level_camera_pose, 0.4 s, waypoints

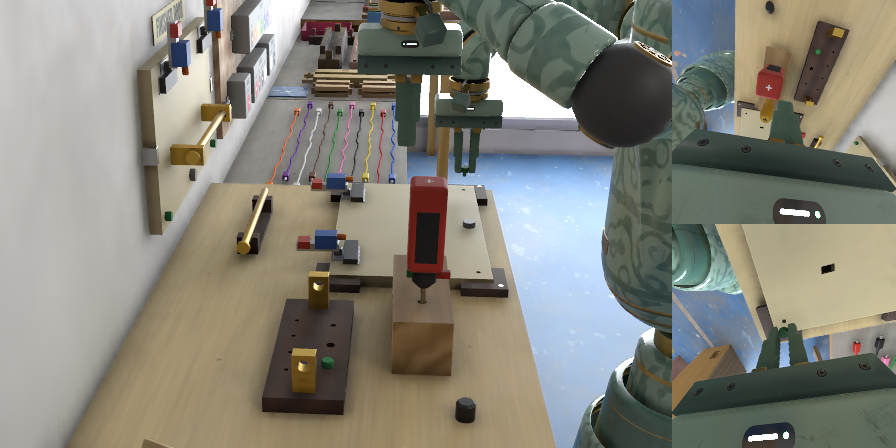R 224 529 1553, 0 100 0, -100 0 6, 13. L 81 314 1028, 0 100 0, -100 0 6, 0. Base. Camera 593, 0 38 92, 100 0 0
R556632638500600500400500506013 L520578507500600500400500506000 B500500500

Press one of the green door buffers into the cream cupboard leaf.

R556639638500600500400500506010
